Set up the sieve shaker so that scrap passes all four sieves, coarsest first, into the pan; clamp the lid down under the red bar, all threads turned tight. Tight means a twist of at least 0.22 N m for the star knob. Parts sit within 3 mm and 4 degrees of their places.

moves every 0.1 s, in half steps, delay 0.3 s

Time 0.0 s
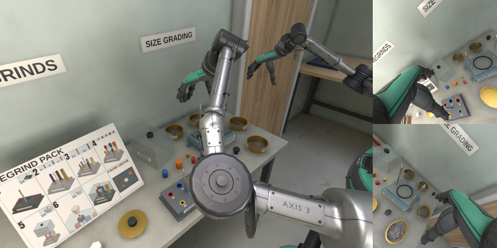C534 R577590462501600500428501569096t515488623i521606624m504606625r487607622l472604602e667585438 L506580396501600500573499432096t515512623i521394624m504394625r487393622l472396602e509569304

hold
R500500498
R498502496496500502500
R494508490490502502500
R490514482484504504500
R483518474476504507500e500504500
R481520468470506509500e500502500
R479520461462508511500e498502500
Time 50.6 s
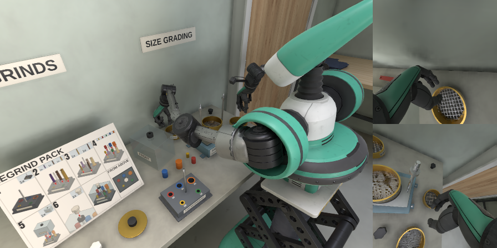C534 R566636476508596472480530593025t515527625i524567625m506567625r490540566l478539560e648588495 L461661488528596493593471478026t515474624i523433625m506433625r490460566l478461560e495611404

L500528498i500504500m500504500
Lt500497500i500504500m500504500
Lt500497500i500505500m500504500
Lt500496500i500505500m500504500
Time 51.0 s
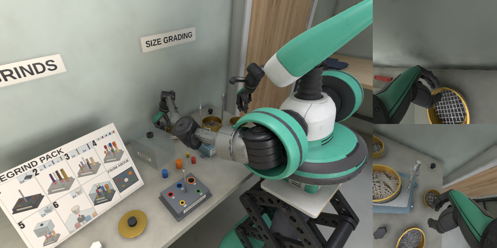C534 R566636476509595472480530593025t515527625i524567625m506567625r490540566l478539560e648588495 L460671487529596493593471478017t515470624i523437625m506438625r490460566l478461560e495614403

Li500505500m500504500
Lt499496500i500505500m500504500
Lt499496500i500505500m501500500
Lt500496500m500499500
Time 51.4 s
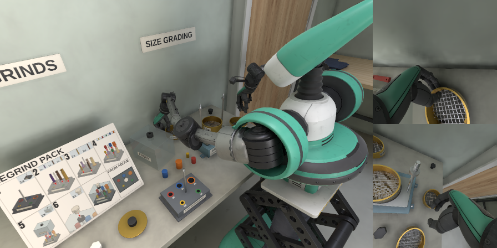C534 R566636476508596472480530593025t515527625i524567625m506567625r490540566l478539560e648588495 L460672487528596493593471478008t516466624i524443625m506443625r490460566l478461560e496615403

L500494500t500497499i500502499m500502499
L500466500t501491497i499504498m499505498r500500498l501500498
L502434496t502485494i498508496m500508496r500500497
L506408482500508500500t502483494m500507497l501500497
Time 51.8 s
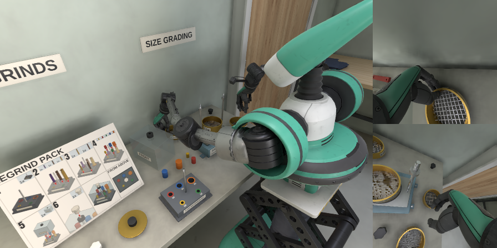C534 R566636476508596472480530593025t515527625i524567625m506567625r490540566l478539560e648588495 L460672487528596493593471478002t515463625i524447626m506444625r490460566l478461560e496615403

L513398466500518498500i497509497m500508497r500500497l501500497
L517394454500526498500t502484494r500500497
L521396445500530500500r500500497l500500498e455480443
L522404437498532500500r500500497l500500498e459480441
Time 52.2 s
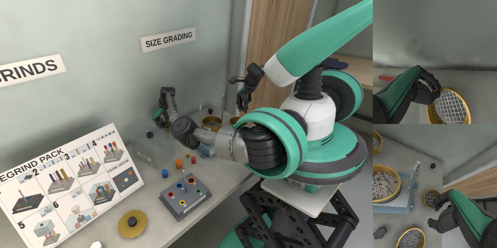C534 R566636476508595471480530593025t515527625i524567625m506567625r490540566l478539560e648588495 L460661486528596493593471476000t515462624i524448625m507446624r490460564l479461558e492612401

L526416433498532498500e465484441
L526442433498536498500r500499497l500499498
L526466433498538498500
L528484429498540498500
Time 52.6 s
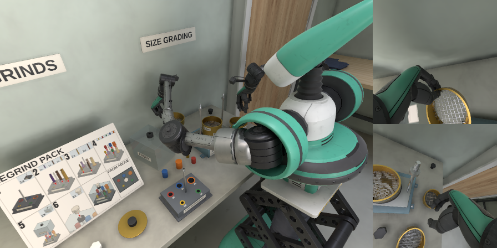C534 R566636476508595472480530593025t515527625i524567625m506567625r490540566l478539560e648588495 L464640476525596488586472458000t515462624i523448626m507447625r490460560l479461555e483609389

L528490425498542498500r499499498l500499498
L528492425500542498500
L530492425500542498500
L530494423498542498500
